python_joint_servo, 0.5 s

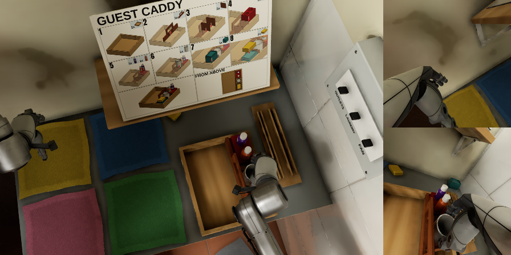R joints -28 56 19 121 38 -66 47, 399 -634 950, 5 7 -100, 83 -56 0, 50, tips 13 17 134, 25 83 136, 7 83 135, -11 77 131. L joints 112 28 -109 81 -99 54 -96, 673 -53 1100, 0 0 -100, -100 0 0, 104, tips 9 10 133, 25 -112 135, 6 -113 135, -11 -113 131. Torso joints 810. Base. Camera 229 -355 2083, 32 -12 -94, -32 -95 1
right.servo_j([-0.480, 0.974, 0.337, 2.105, 0.656, -1.143, 0.821])
right.gripper.move(0.050)
right.move_thumb(0.013, 0.017, 0.134)
right.move_index(0.025, 0.083, 0.136)
right.move_middle(0.007, 0.083, 0.135)
right.move_ring(-0.011, 0.077, 0.131)
left.servo_j([1.962, 0.491, -1.894, 1.418, -1.731, 0.939, -1.674])
left.gripper.move(0.104)
left.move_thumb(0.009, 0.010, 0.133)
left.move_index(0.025, -0.112, 0.135)
left.move_middle(0.006, -0.113, 0.135)
left.move_ring(-0.011, -0.113, 0.131)
torso.move(0.810)
base.move(0.000, 0.000, 0.000)

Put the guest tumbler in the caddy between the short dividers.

right.servo_j([-0.475, 0.961, 0.319, 2.094, 0.638, -1.131, 0.818])
right.gripper.move(0.051)
right.move_thumb(0.013, 0.016, 0.134)
right.move_index(0.025, 0.084, 0.136)
right.move_middle(0.007, 0.084, 0.135)
left.servo_j([1.961, 0.490, -1.894, 1.416, -1.730, 0.939, -1.675])
